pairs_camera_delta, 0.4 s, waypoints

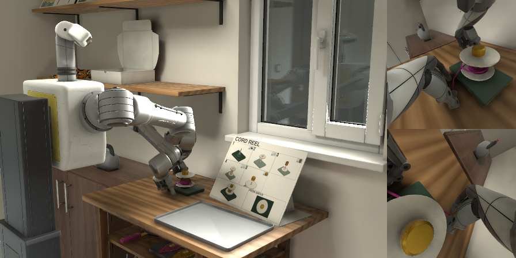R -43 243 2172, 37 89 26, -74 11 67, 4, tips 17 36 122, 18 66 123, 7 47 80, -11 43 72. L -103 288 2025, 37 84 40, 47 20 -86, 17, tips 16 -28 122, 17 -74 123, 7 -47 80, -11 -43 72. Base. Camera 673, -1 -98 -19

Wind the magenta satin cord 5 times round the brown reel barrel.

R: position x=+1 y=+7 z=+0 rotation rx=-0.1 ry=+0.1 rz=-0.4 thumb thumb_x=-1 thumb_y=+0 thumb_z=+0 index index_x=+0 index_y=+0 index_z=+0 middle middle_x=+0 middle_y=+0 middle_z=+0 ring ring_x=+0 ring_y=+0 ring_z=+0 | L: position x=+0 y=+0 z=+0 rotation rx=+0.0 ry=+0.1 rz=+0.1 grip=+1 thumb thumb_x=+0 thumb_y=+0 thumb_z=+0 index index_x=+0 index_y=+0 index_z=+0 middle middle_x=+0 middle_y=+0 middle_z=+0 ring ring_x=+0 ring_y=+0 ring_z=-1 | base forward=+0 left=+0 turn_left=+0.0
